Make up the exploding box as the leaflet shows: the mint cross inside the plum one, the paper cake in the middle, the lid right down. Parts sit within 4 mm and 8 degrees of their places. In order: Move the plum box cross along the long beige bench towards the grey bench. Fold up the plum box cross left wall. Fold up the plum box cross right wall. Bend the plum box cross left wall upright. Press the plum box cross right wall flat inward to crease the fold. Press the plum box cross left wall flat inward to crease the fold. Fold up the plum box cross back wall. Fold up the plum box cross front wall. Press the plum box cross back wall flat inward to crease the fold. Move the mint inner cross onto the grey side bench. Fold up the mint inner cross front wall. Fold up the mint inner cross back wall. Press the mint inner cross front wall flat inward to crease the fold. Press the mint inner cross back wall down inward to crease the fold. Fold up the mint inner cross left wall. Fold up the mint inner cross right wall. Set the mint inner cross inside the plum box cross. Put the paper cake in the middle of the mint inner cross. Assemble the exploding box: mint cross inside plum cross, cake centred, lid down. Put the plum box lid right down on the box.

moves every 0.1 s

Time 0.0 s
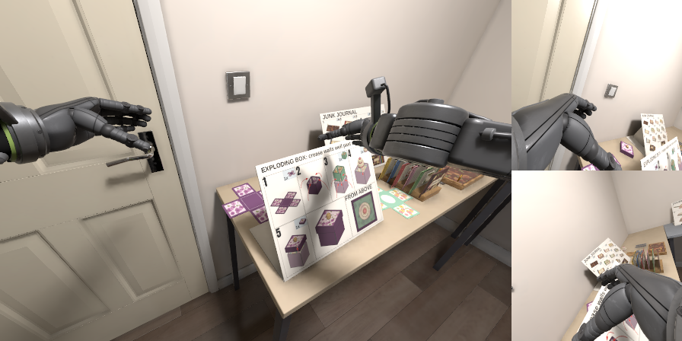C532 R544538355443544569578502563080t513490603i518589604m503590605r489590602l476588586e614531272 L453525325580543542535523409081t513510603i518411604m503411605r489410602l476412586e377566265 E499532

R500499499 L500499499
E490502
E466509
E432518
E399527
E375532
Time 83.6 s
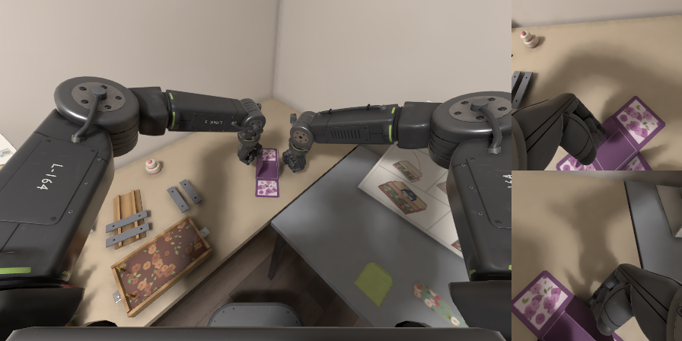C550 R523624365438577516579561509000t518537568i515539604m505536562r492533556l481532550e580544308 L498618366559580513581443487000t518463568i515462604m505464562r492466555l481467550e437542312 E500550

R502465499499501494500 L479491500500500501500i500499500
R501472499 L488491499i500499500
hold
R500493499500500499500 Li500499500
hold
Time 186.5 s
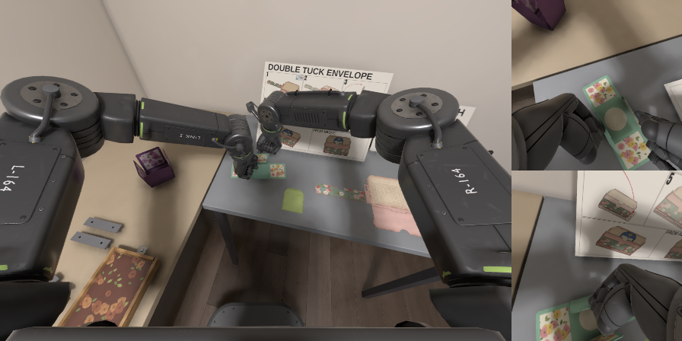C550 R501617370450584479561551561000t518537568i514540605m505536562r492533556l481532550e560546313 L498618353567569527571430502000t518463568i514460605m505464562r492466556l481467550e426541310 E500550

hold
hold
hold
R500500502 L500499496500500501500
R500499504 L501499494499501502500
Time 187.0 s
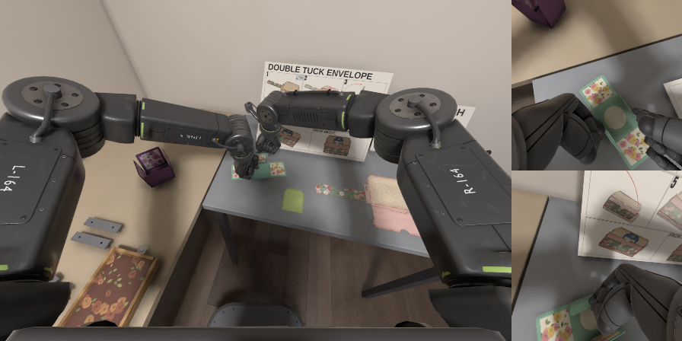C550 R500617370451585478560551562000t518537568i514540605m505536562r492533556l481532550e560546313 L499618353567569527571429503000t518463568i514460605m505464562r492466556l481467550e426541310 E500550

R499498507 L502497490499502504500
R499495509 L502494487499502506500
R500488506 L503487490499502507500
R502481501500501501500 L503480496499502507500
R508482490498509503500 L500482508
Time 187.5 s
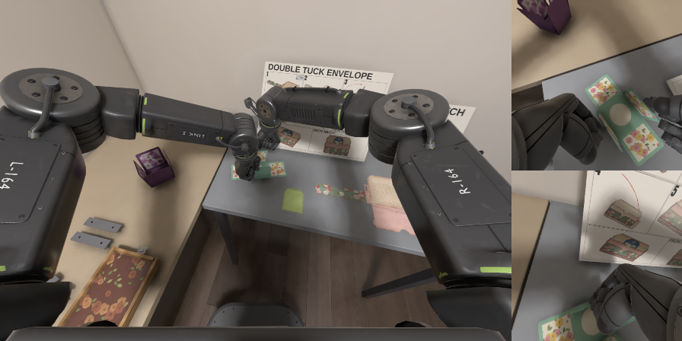C550 R500615373451584478560551562000t518537568i514540605m505536562r492533556l481532550e558546313 L499615350563574525576435502000t518463568i514460605m505464562r492466556l481467550e428538310 E500550

R513490481496516506500 L496490517499501503500
R512502479496516506500 L494502517
R508511485 L495511513
R504514493e503504500 L498513505
R501512499e497507501 L499512499
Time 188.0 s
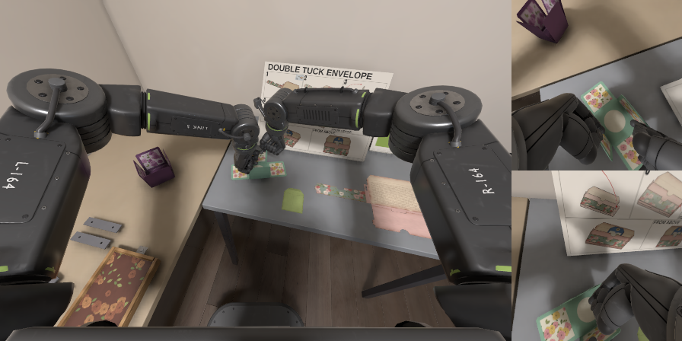C550 R503615368443581483565557550000t518537568i514540605m505536562r492533556l481532550e565545312 L498615355561576523577437502000t518463568i514460605m505464562r492466556l481467550e430539311 E500550

R499507505e491505502 L500508492
R499504508 L501504488
R499501508 L501501489
R500501506 L500500492
hold
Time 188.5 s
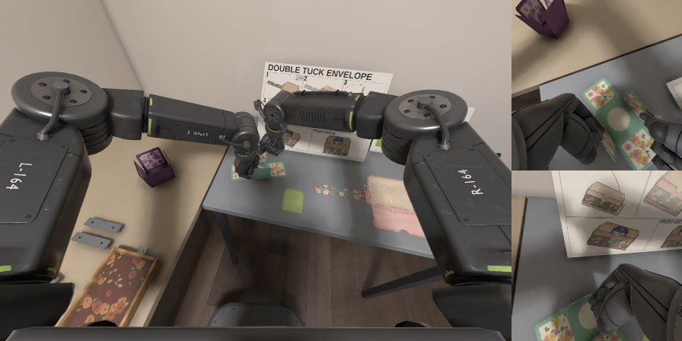C550 R503617371443580483565557550000t518537568i514540605m505536562r492533556l481532550e563547313 L498617352561575524577437502000t518463568i514460605m505464562r492466556l481467550e429540311 E500550

R500499501 L500499498
R500493497 L500493500
R500487495 L500487503
R501481491 L499482506
R502479489500501500500 L497480509
